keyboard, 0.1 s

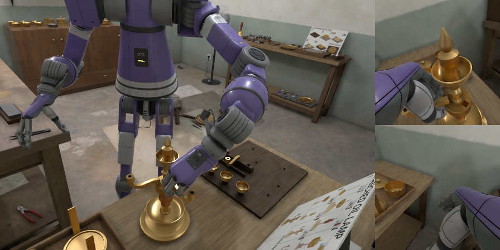R -413 439 654, 33 91 -27, -63 0 -77, 96, tips 15 -12 123, 21 106 124, 4 106 125, -13 107 122. L -1 449 477, -22 95 22, 72 0 70, 20, tips 15 -29 124, 24 -65 125, 6 -64 125, -10 -40 66. Base. Camera 1365, 3 49 87, 100 -7 0

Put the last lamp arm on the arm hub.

L> d2 r7 s3 z4 thumb 0 1 0 index 0 -1 0 middle 0 -1 0
